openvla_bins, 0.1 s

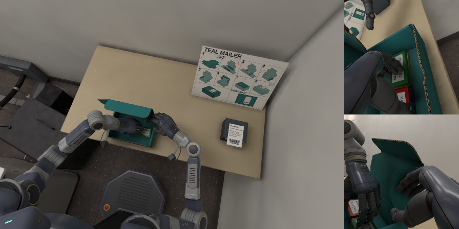R -92 51 923, -69 -8 72, -35 -84 -42, 35, tips 15 22 124, 22 72 126, 4 71 125, -13 73 122, -27 75 109. L -213 96 1014, 2 31 95, -100 6 0, 67, tips 15 -6 124, 21 -88 125, 4 -88 125, -13 -88 122, -27 -90 109. Base. Camera 1883, 0 -32 -95

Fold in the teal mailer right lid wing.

128 128 128 128 128 128 98 128 128 128 128 128 128 128 128 128 128 128 128 128 128 128 128 128 128 128 128 128 185 128 128 128 128 128 128 128 128 128 128 128 128 128 128 128 128 128 128
